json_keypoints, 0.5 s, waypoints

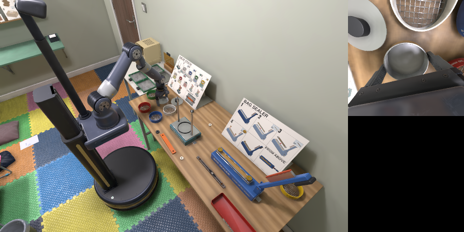R 528 86 25, -1 -1 -100, -91 -41 1, 110. Base. Camera 18 -979 1051, 34 60 -72, 83 -55 -6
{"arm": {"points": [529.2, 87.0, 145.2, 587.5, 113.4, 24.6, 469.3, 59.5, 25.7]}, "base": [0.0, 0.0, 0.000]}

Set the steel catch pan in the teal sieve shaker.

{"arm": {"points": [529.0, 86.5, 151.0, 578.2, 108.3, 30.4, 477.9, 63.2, 31.5]}, "base": [0.2, -0.2, 0.000]}
